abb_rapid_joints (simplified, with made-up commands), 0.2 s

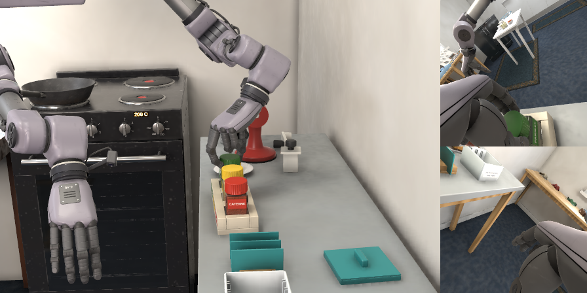R joints 33 -19 45 152 44 -161, 621 42 861, 0 0 -100, 100 0 0, 96, tips 15 -12 123, 26 105 124, 5 106 125, -16 106 122, -40 102 103. L joints -3 42 103 76 -81 -67, 392 373 933, 1 0 -100, -26 97 0, 36, tips 16 -21 124, 23 -71 125, 5 -73 125, -12 -43 56, -28 -40 51. Torso joints 663. Base. Camera 1597 6 1352, -92 26 -30, 28 96 -2
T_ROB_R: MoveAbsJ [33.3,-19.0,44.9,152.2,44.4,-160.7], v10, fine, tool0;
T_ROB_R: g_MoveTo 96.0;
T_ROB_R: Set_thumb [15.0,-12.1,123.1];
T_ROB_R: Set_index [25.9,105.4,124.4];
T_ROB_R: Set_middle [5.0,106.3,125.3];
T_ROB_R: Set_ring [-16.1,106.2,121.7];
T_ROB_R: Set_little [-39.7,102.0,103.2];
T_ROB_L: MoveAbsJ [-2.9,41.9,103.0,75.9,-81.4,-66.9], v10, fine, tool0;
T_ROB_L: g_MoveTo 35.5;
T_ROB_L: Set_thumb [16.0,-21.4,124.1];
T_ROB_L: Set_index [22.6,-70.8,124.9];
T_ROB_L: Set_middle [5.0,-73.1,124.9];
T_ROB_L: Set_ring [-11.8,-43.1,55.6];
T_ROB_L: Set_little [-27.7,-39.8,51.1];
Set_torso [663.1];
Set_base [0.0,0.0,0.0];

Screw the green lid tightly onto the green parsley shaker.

T_ROB_R: MoveAbsJ [33.1,-19.0,45.2,152.4,44.6,-160.9], v10, fine, tool0;
T_ROB_L: MoveAbsJ [0.4,39.7,99.6,76.2,-87.8,-74.0], v80, fine, tool0;
T_ROB_L: g_MoveTo 20.7;
T_ROB_L: Set_thumb [17.0,-56.4,111.1];
T_ROB_L: Set_index [21.7,-53.2,120.0];
T_ROB_L: Set_middle [5.0,-54.4,118.8];
T_ROB_L: Set_ring [-11.7,-43.1,55.5];
T_ROB_L: Set_little [-27.5,-39.9,51.0];
